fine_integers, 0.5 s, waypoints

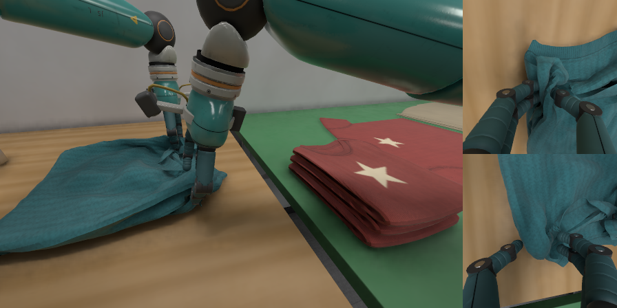R 415 61 50, 9 28 -96, 96 23 15, 54, tips 0 -36 145, 12 35 146, -12 35 146. L 586 146 35, -10 -3 -99, -96 -26 11, 2, tips 0 20 144, 12 1 144, -12 1 145. Base. Head 0 30. Camera 197 0 223, 87 0 -50, 0 -100 0
41531,6101,4989,-18389,-23818,-4200,5393,0,-3598,14529,1152,3515,14649,-1151,3494,14630,58611,14594,3513,24254,-18585,-1000,236,0,2043,14445,1151,129,14369,-1152,65,14545,0,0,0,-1,5227

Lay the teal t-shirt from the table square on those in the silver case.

41794,5412,1980,-18500,-23747,-4210,5493,0,-3576,14529,1151,3504,14656,-1152,3603,14624,58606,14589,3497,24252,-18583,-1000,57,0,-832,13014,1151,1870,13304,-1152,2173,13222,-14,6,0,3,5228
